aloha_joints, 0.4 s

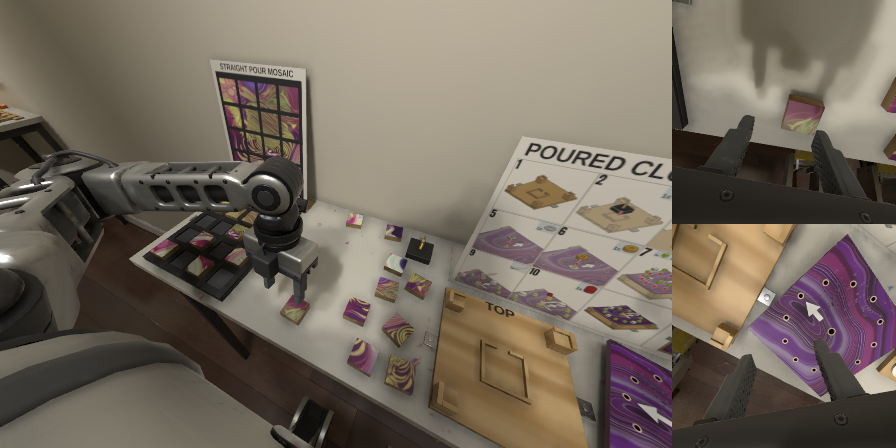R joints 78 87 -71 133 -85 96 3, 297 -324 131, 0 0 -100, 69 -72 0, 58. L joints 64 62 -72 136 87 -99 70, 268 212 63, -16 2 -99, -6 -100 -1, 58. Torso joints 377. Base. Head 25 44. Camera 115 35 434, 65 30 -69, 42 -91 0
[1.120, 1.076, -1.256, 2.380, 1.511, -1.728, 1.218, 0.53, 1.366, 1.520, -1.239, 2.329, -1.489, 1.668, 0.046, 0.53, 0.377, 0.000, 0.000, 0.000, 0.436, 0.766]

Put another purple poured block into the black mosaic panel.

[1.114, 1.002, -1.269, 2.377, 1.504, -1.733, 1.287, 0.53, 1.366, 1.521, -1.238, 2.329, -1.489, 1.667, 0.045, 0.53, 0.377, 0.000, 0.000, 0.000, 0.434, 0.767]
